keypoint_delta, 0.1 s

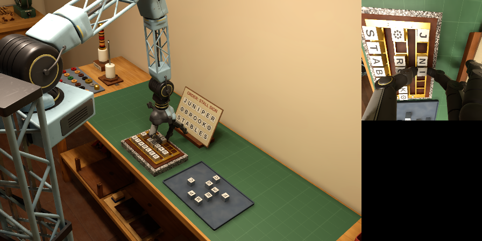R -27 1027 1377, 5 100 4, 78 -7 62, 21, tips 0 -22 176, 30 110 168, 0 22 179, -30 110 168. Camera 1094, 3 56 83, 100 -5 0

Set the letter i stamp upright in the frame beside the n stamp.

R499501500498500497505499502t500499500i500500500m500500500r500500500
